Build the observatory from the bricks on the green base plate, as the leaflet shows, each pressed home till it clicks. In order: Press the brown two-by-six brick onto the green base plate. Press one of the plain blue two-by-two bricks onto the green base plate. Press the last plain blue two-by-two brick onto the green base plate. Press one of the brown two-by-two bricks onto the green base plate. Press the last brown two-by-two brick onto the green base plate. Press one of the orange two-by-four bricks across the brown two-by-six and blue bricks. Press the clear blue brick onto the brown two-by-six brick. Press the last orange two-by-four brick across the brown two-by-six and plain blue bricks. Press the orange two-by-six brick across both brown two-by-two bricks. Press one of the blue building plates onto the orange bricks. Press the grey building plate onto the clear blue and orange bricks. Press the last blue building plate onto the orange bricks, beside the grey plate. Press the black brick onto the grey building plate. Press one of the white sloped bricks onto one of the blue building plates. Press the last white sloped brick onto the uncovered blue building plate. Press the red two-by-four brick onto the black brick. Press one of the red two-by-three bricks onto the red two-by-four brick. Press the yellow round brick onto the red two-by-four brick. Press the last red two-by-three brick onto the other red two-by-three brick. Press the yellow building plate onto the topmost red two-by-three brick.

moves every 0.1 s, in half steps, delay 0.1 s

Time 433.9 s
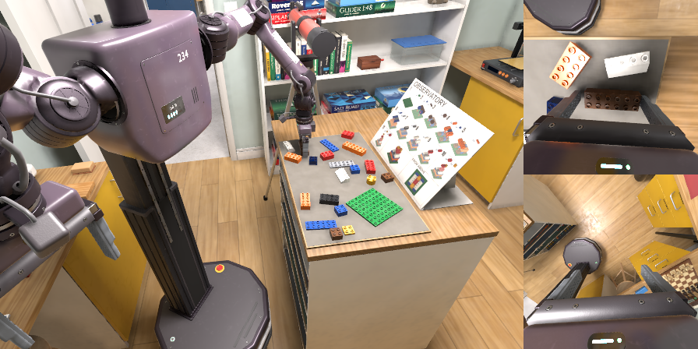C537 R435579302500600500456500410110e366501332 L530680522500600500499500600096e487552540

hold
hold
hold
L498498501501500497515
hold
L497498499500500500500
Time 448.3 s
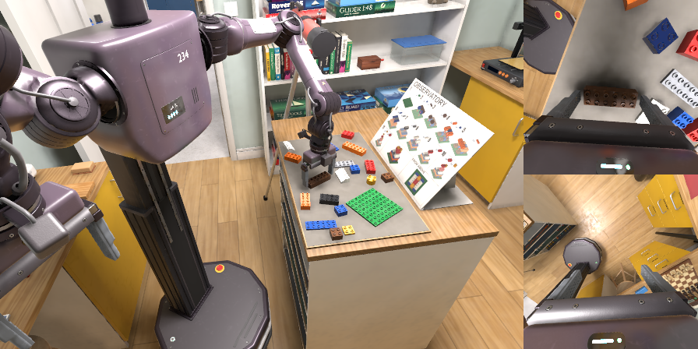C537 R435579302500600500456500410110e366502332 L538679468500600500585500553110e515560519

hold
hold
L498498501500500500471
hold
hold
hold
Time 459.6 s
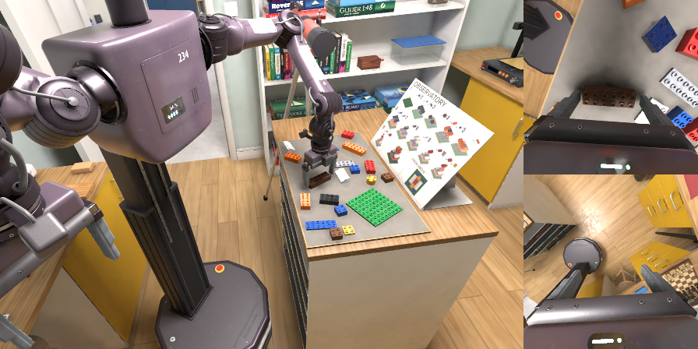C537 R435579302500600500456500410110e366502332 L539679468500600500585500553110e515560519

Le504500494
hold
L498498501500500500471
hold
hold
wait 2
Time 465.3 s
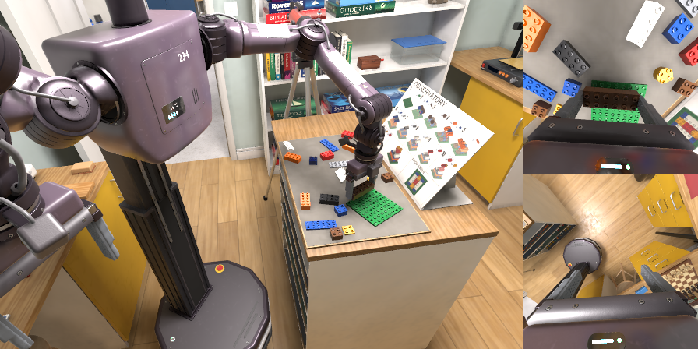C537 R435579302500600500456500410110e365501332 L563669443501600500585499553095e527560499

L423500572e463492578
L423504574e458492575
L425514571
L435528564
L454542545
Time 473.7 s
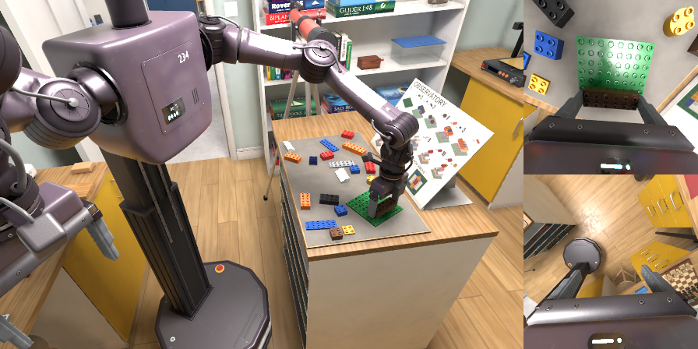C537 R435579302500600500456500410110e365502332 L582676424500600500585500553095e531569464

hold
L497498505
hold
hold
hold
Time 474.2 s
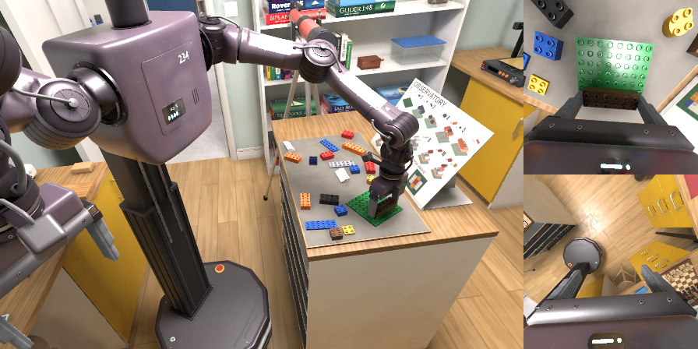C537 R435579302500600500456500410110e365502332 L583676424500600500585500553095e531569465

hold
hold
L497498503
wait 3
L497502503
L497504503
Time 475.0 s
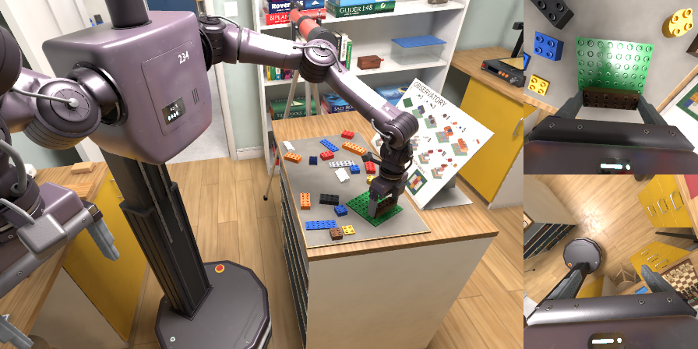C537 R435579302500600500456500410110e365502332 L582676424500600500585500553095e531569465

L497506503
hold
L499502503
hold
hold
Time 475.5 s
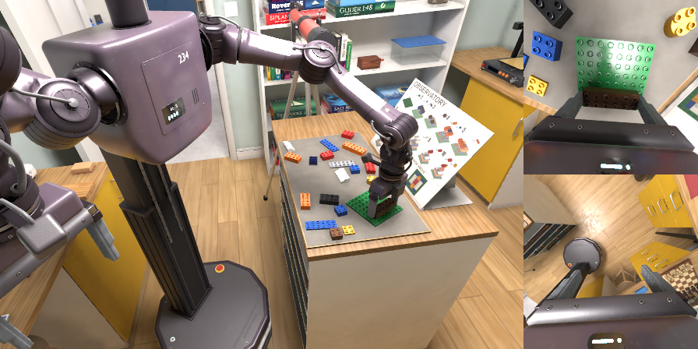C537 R435579302500600500456500410110e365502332 L582677425500600500585500553095e531570464

L497500505
hold
L495500504
hold
L497502503
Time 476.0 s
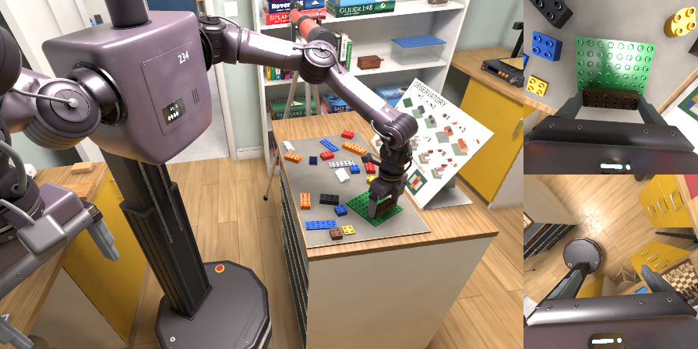C537 R435579302500600500456500410110e365502332 L582677425501600500585500553095e531570465

L499510503
L499516503
L497522503
L497526503
hold
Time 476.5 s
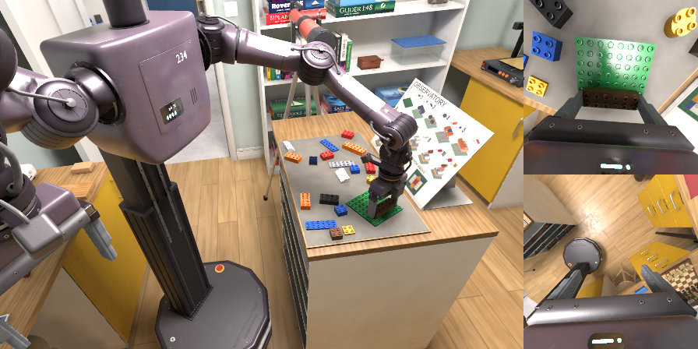C537 R434579302500600500456500410110e366502332 L582677425501600500585499553095e531571463

hold
hold
L497520503
L497518503
L497510503
L497500503500500500510
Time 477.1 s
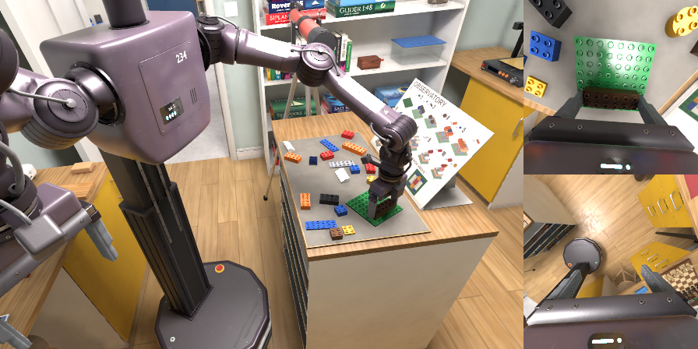C537 R435579302500600500456500410110e366502332 L582678425501600500585499553095e531571463

Le501492497
L499498503
hold
L496494501
L497478503
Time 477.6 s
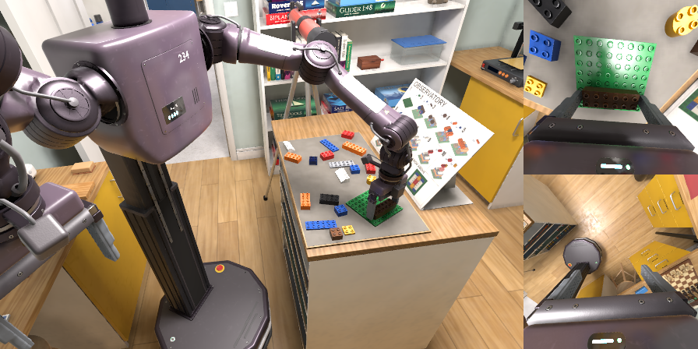C537 R435579302500600500456500410110e365502332 L582678424500600500585499553105e531569464

L495464504500500500460
L474464504498508501460
L446474508498516501460
L423486509500520500500
L406496508501524502460
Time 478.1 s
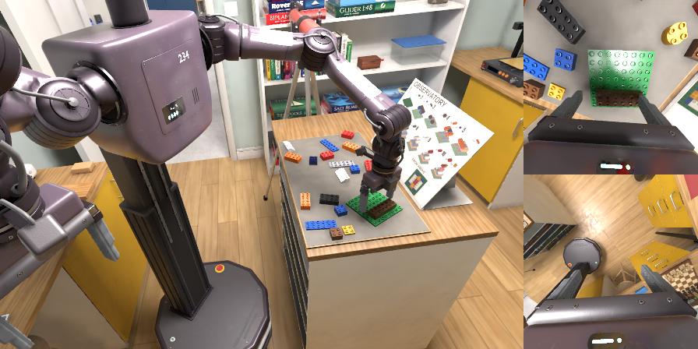C537 R435579302500600500456500410110e365502332 L572671426501600500590499544088e532563477

L404500509501524502460
L410504509500522500473e497492530
L429506507500518500500
L449504504500514500500
L474502504
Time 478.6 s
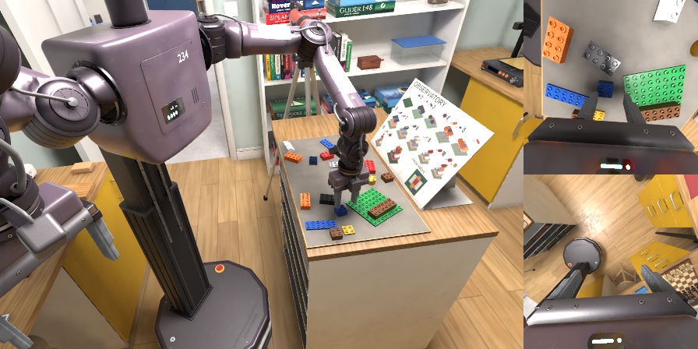C537 R435579302500600500456500410110e366502332 L551671427501600500597499526047e531561486

hold
L498500501499500503500
hold
L499498503500500500500
L499500503
L499508503
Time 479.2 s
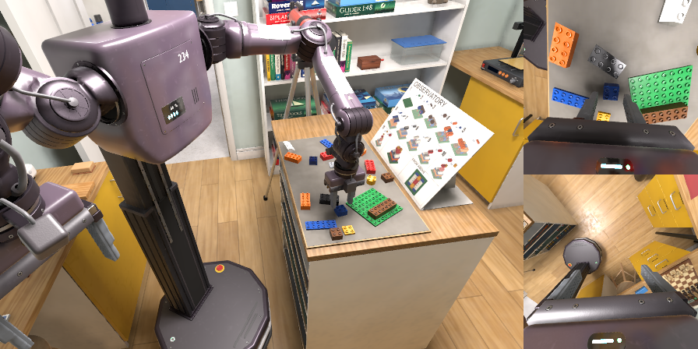C537 R435579302500600500456500410110e366502332 L550672427500600500597500525047e531561486

L498518501
L498526501
L501528502
L499524503
L499518503
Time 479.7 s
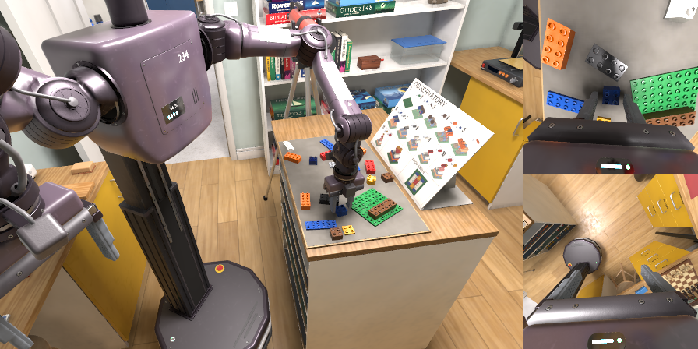C537 R435579302500600500456500410110e366502332 L550678427500600500597500525047e531565484

hold
hold
L498498501500498500471
hold
L499500503
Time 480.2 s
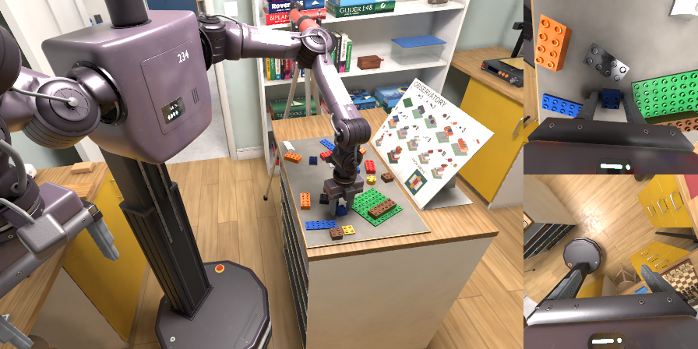C537 R435579302500600500456500410110e366502332 L550679427500600500597500526047e531566484

hold
hold
hold
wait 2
L498496501500500500490
L500492500500500500490
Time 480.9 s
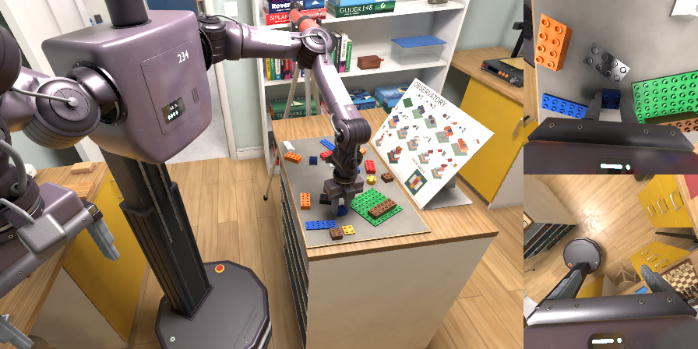C537 R435579302500600500456500410110e366502332 L550679427500600500597500526031e531566484

L507480502500496500490
L516470503500490500500
L537466503500482500500
L559466506500476500500
L570472506500476500500
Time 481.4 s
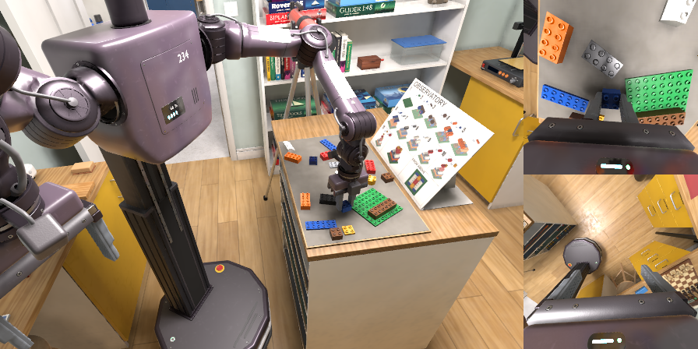C537 R435579302500600500456500410110e366502332 L556673427500600500593500536031e531563484

L569478505500476500500e506494473
L552494504499480498500e504498473
L531512504499486498500
L511524503500492500500
L503526501
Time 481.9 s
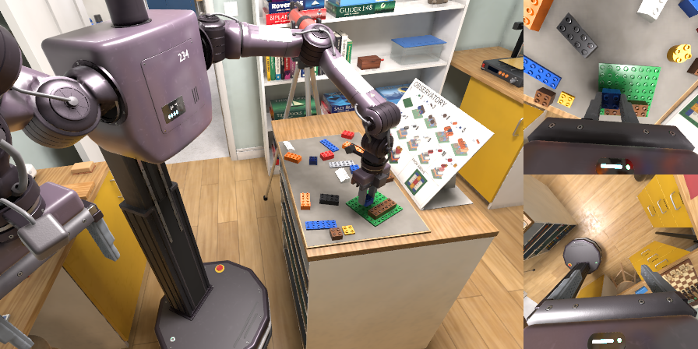C537 R435579302500600500456500410110e365501332 L570672428500600500585500552031e532564479

L499520503
L499510503
L499504503
hold
hold
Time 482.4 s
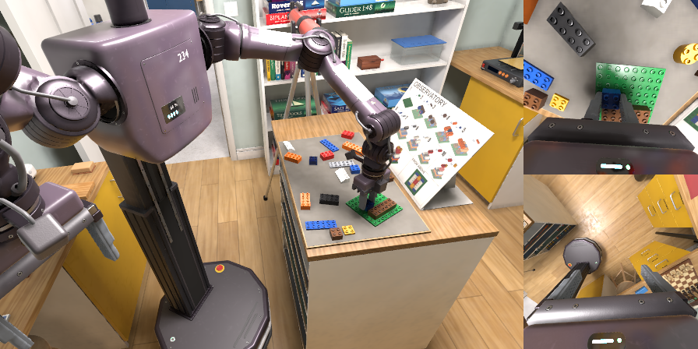C537 R435579302500600500456500410110e365501332 L570676428500600500585500553031e532566477

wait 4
L499502498
L503506495
L501506497
L500504500
hold
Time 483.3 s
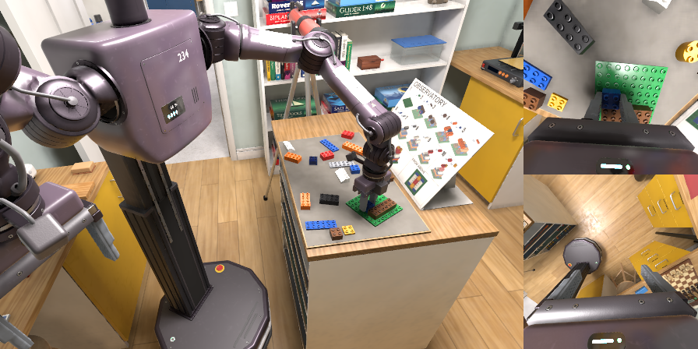C537 R435579302500600500456500410110e365501332 L571677427500600500585500553031e532567476

hold
hold
L499498504
L497498503
hold
hold
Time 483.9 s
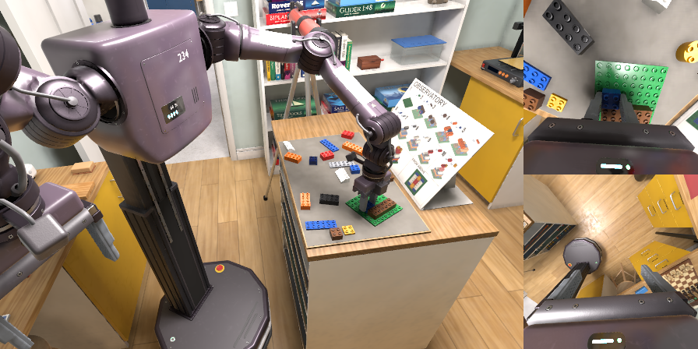C537 R435579302500600500456500410110e365501332 L571677428500600500585500553031e532567476

L498500501
L500506500
L500512500
L498516501
L498516501
hold
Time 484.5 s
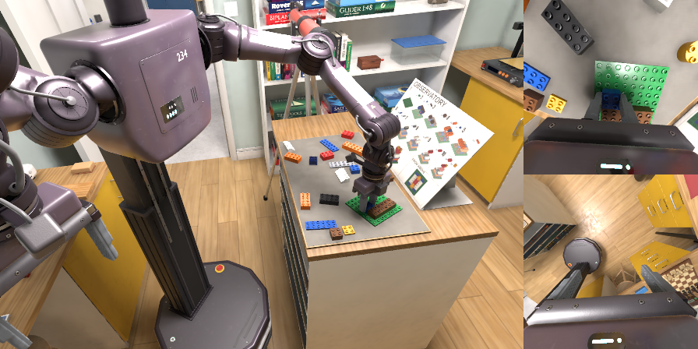C537 R435579302500600500456500410110e366501332 L571678428500600500585500553031e532568475

hold
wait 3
L499506503
L499500503500500500510
L499498503
hold
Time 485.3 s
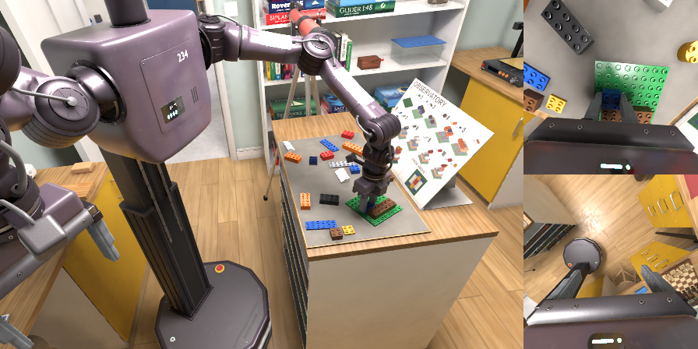C537 R435579302500600500456500410110e366501332 L571678427500600501585500553031e532567475

hold
hold
hold
L499496503
L499480503
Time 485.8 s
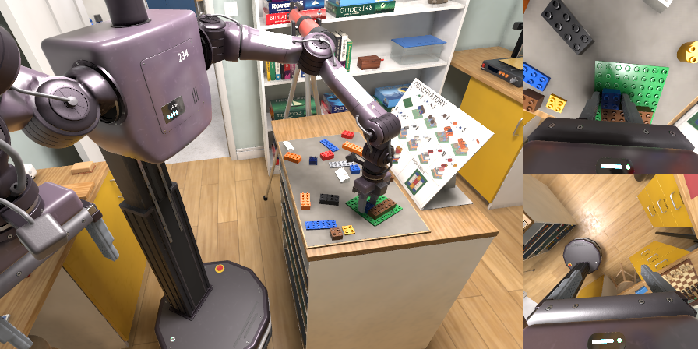C537 R435579302500600500456500410110e365501332 L571678428500600501585500553041e532567476

L499464504497502499505
L499464523498508501500
L499474547500516500500
L504486570500522500500e496478546
L507496590500526500500e492480553
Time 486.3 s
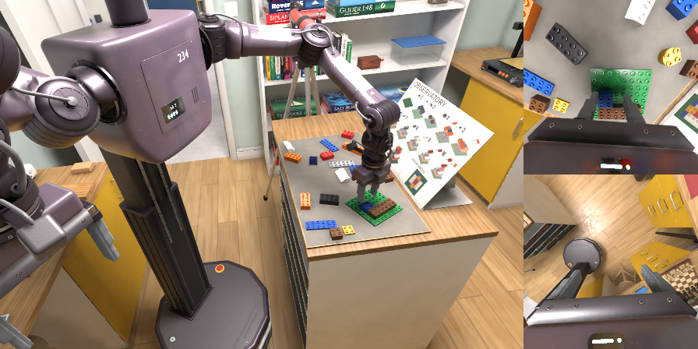C537 R435579302500600500456500410110e365502332 L572670437500600500590500543046e531561486

L506502599500528500500e487484557
L506502599500528500500
L506502599500528500500
L505502597500530500500
L505502591500528500500
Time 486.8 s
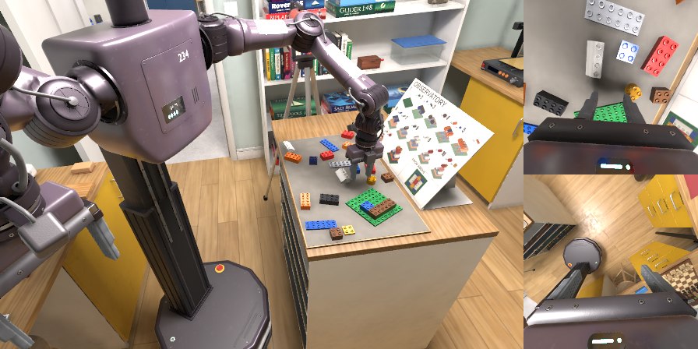C537 R435579302500600500456500410110e366501332 L573671464500600500599500517046e526558502

L506500582500524500500
L504500568500518500500
L501500546500514500500
L499500523
hold
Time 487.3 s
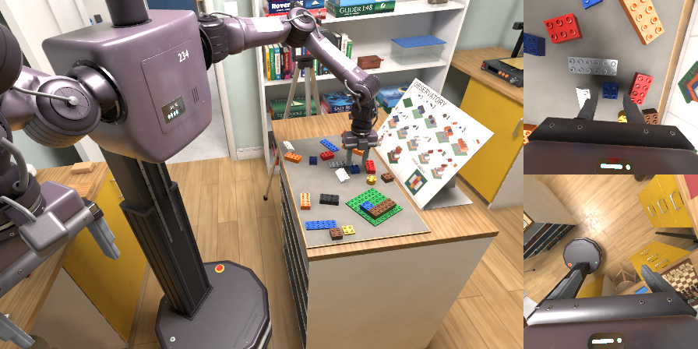C537 R435579303500600500456500410110e366501332 L575672480500600499600500501046e522557509

hold
hold
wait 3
L497498499
hold
hold
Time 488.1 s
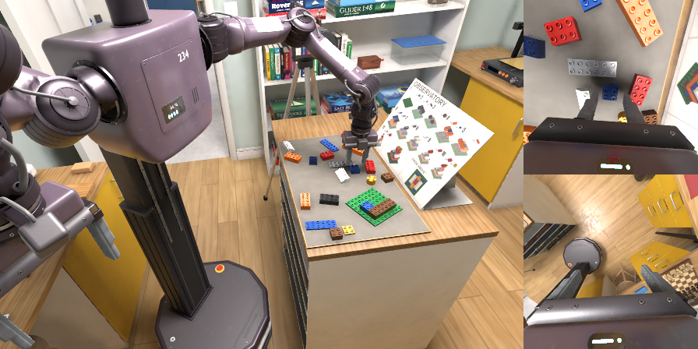C537 R435579302500600500456500410110e366501332 L574672480500600500600500501046e522557509

hold
L496508499
L495518497
L496524499
L498528501e507510483
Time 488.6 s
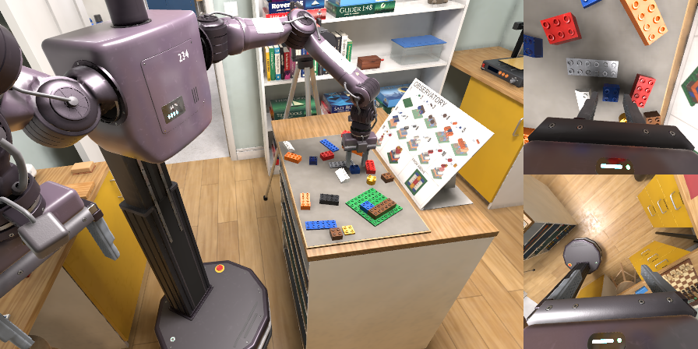C537 R435579302500600500456500410110e366501332 L574675479500600500600500501046e523558508

L498524501e509508482
L498514501
L496506499
L497502499
hold
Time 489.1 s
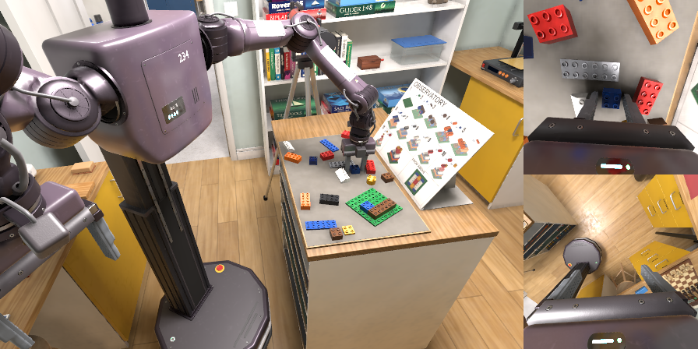C537 R435579302500600500456500410110e366502332 L574679479500600500600500501046e524560506

L498498501500502500471
hold
hold
hold
hold
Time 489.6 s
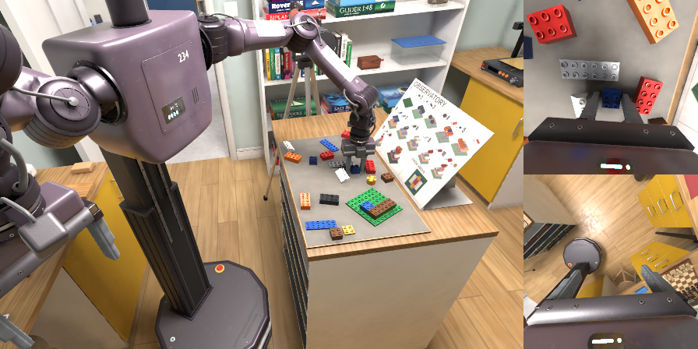C537 R435579302500600500456500410110e366502332 L574679479500600500600500500031e524560505

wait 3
L500496500
L500490500499498498500
L499478496499494498500
L499466490500488500500
L504462467501482502500
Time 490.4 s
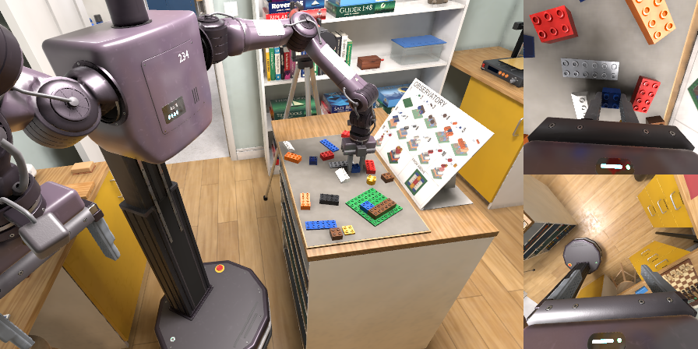C537 R435579302500600500456500410110e366502332 L574676479500600499600500503031e523558507

L511466444500478500500
L517476423502474499500
L517486412500470500500
L518492408500470500500
L517494410500470500500
